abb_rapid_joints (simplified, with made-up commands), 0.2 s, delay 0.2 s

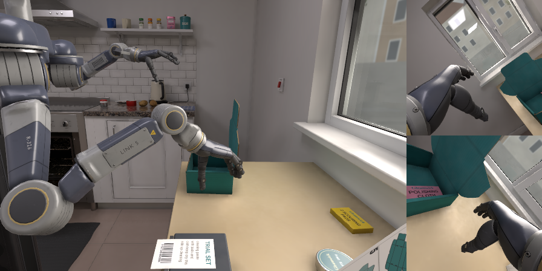R joints 65 41 -66 103 39 -68 1, 540 -263 937, 17 1 -98, 96 24 17, 88, tips 15 -5 124, 21 99 126, 4 99 125, -13 98 122, -28 99 105. L joints 93 86 -61 121 95 -40 6, 468 252 1224, 58 -27 -77, -69 32 -64, 96, tips 15 12 123, 21 -106 124, 4 -107 125, -13 -107 121, -28 -101 104. Torso joints 591. Base. Camera 327 -853 1231, 26 93 -26, 96 -27 1
T_ROB_R: MoveAbsJ [64.5,41.5,-66.1,102.6,38.9,-68.4,1.2], v10, fine, tool0;
T_ROB_R: g_MoveTo 88.4;
T_ROB_R: Set_thumb [15.1,-4.8,124.5];
T_ROB_R: Set_index [21.2,98.5,125.6];
T_ROB_R: Set_middle [4.0,98.8,125.5];
T_ROB_R: Set_ring [-12.9,98.5,121.8];
T_ROB_R: Set_little [-27.6,98.9,105.1];
T_ROB_L: MoveAbsJ [93.0,85.6,-61.5,120.7,94.9,-39.7,6.0], v10, fine, tool0;
T_ROB_L: g_MoveTo 96.0;
T_ROB_L: Set_thumb [14.6,12.3,122.9];
T_ROB_L: Set_index [20.9,-105.9,123.9];
T_ROB_L: Set_middle [4.2,-106.6,125.0];
T_ROB_L: Set_ring [-12.8,-107.3,121.3];
T_ROB_L: Set_little [-27.6,-101.3,103.9];
Set_torso [591.3];
Set_base [0.0,0.0,0.0];

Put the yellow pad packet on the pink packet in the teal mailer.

T_ROB_R: MoveAbsJ [58.4,40.2,-62.2,93.1,24.7,-61.7,14.5], v200, fine, tool0;
T_ROB_R: g_MoveTo 88.9;
T_ROB_R: Set_thumb [15.1,-5.1,124.5];
T_ROB_R: Set_index [21.2,98.8,125.5];
T_ROB_R: Set_middle [4.0,98.9,125.5];
T_ROB_R: Set_ring [-12.8,99.0,121.7];
T_ROB_R: Set_little [-27.5,98.4,105.5];
T_ROB_L: MoveAbsJ [93.0,85.5,-61.6,120.8,94.8,-39.7,5.9], v10, fine, tool0;
T_ROB_L: Set_thumb [14.6,12.5,122.9];
T_ROB_L: Set_index [20.9,-106.0,123.8];
T_ROB_L: Set_middle [4.0,-106.6,124.9];
T_ROB_L: Set_little [-28.3,-104.5,101.9];
